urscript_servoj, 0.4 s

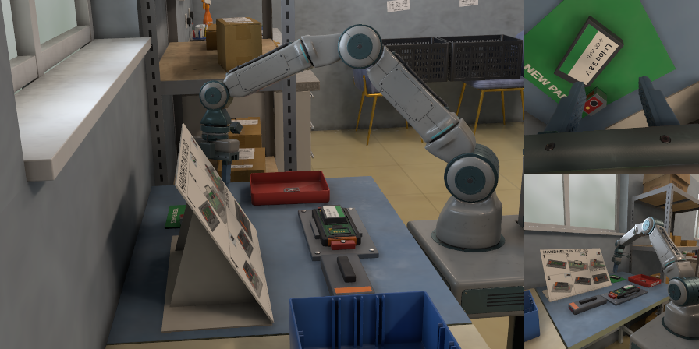R joints 25 37 14 78 2 63 -73, 648 -131 894, 9 15 -98, -84 53 0, 54. Torso joints 393. Base. Camera 646 1450 1432, -7 -95 -31, -100 8 -3
servoj([0.4341, 0.6502, 0.2398, 1.3604, 0.0317, 1.0923, -1.2656])
rq_move(130)
set_torso([0.393])
set_base([0.000, 0.000, 0.0000])

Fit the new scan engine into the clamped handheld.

servoj([0.3828, 0.8787, 0.3571, 0.9922, -0.0948, 1.3351, -1.7243])
set_base([0.000, 0.000, -0.0003])
